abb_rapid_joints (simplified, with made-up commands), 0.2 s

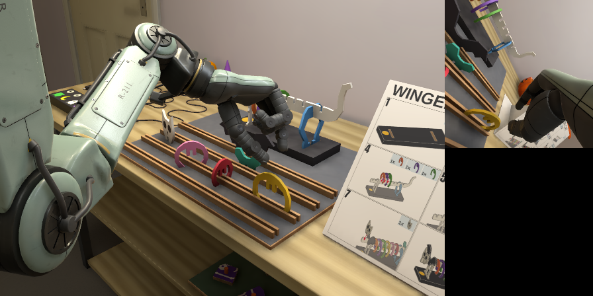R joints -52 -9 118 -54 -84 24, 455 169 134, 29 -50 -82, 95 21 21, 13, tips 19 33 149, 20 79 150, 8 53 89, -14 48 80. Torso joints 683. Base. Camera 108 -402 464, 36 82 -44, 91 -41 -1
MoveAbsJ [-51.5,-9.0,118.2,-53.6,-84.1,23.9], v10, fine, tool0;
g_MoveTo 13.2;
Set_thumb [19.1,33.3,148.6];
Set_index [20.4,78.6,149.8];
Set_middle [8.2,52.7,89.5];
Set_ring [-13.6,48.2,79.9];
Set_torso [683.1];
Set_base [0.0,0.0,0.0];

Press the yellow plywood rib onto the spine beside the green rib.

MoveAbsJ [-51.5,-8.7,119.4,-53.4,-85.0,22.7], v50, fine, tool0;
g_MoveTo 13.3;
Set_thumb [19.1,33.5,148.6];
Set_index [20.0,79.4,149.7];
Set_middle [8.2,52.6,89.5];
Set_ring [-13.6,48.2,80.0];
Set_torso [665.8];
Set_base [-0.1,0.0,0.0];
